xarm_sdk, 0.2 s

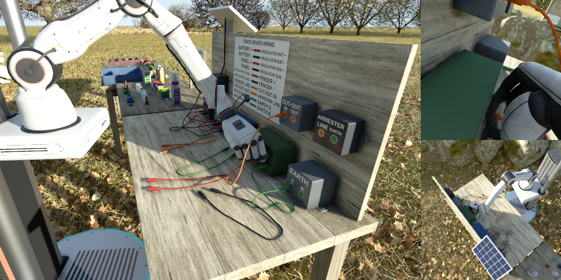R 755 5 28, 35 0 -94, 30 -95 11, 0, tips 23 55 154, 26 80 156, 9 64 89, -14 61 79, -31 60 72. Base. Camera 520 -806 495, 6 91 -42, 100 -7 0
arm.set_servo_cartesian([755.4, 4.9, 28.1, 173.4, -19.1, 19.6])
arm.set_gripper_position(0)
arm.move_thumb(22.9, 54.6, 153.7)
arm.move_index(25.9, 79.6, 156.3)
arm.move_middle(9.3, 63.7, 89.1)
arm.move_ring(-14.1, 61.3, 79.5)
arm.move_little(-31.4, 59.5, 72.1)
base.move(0.0, 0.0, 0.0)

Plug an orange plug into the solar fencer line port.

arm.set_servo_cartesian([763.0, 8.0, 30.6, 173.4, -19.2, 19.9])
arm.move_thumb(28.2, 78.5, 140.0)
arm.move_index(30.9, 56.6, 141.2)
arm.move_middle(9.3, 63.7, 89.2)
arm.move_ring(-14.2, 61.4, 79.4)
arm.move_little(-31.2, 59.5, 71.3)
base.move(0.0, -0.1, 0.0)
